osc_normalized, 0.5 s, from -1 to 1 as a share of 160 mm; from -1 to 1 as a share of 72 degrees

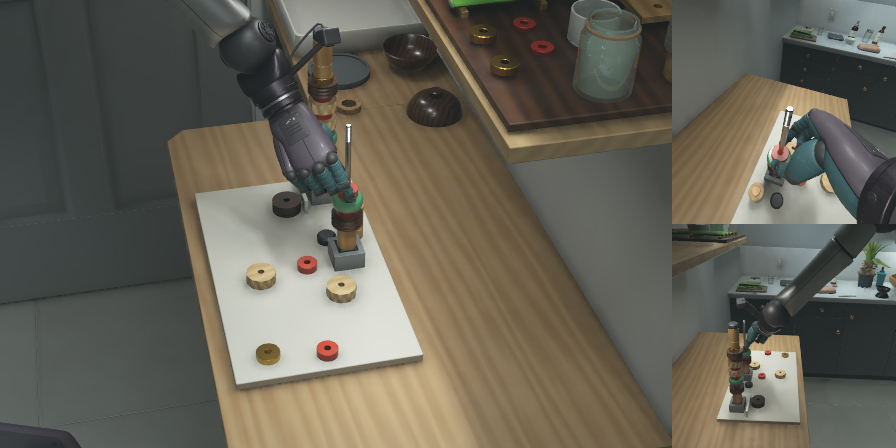R 646 143 147, 46 17 -87, 36 -93 0, 14, tips 15 25 124, 15 64 126, 7 45 64, -10 43 57, -21 41 52. Base. Camera 815 -1091 1061, -12 78 -62, 99 15 1

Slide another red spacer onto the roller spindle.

[-0.001, 0.000, 0.002, 0.000, 0.000, 0.000, 0.62, -0.002, -0.099, 0.018, -0.012, 0.099, 0.020, 0.000, 0.000, 0.000, 0.000, 0.000, 0.000, -0.003, -0.002, 0.002, 0.000, 0.000, 0.000]
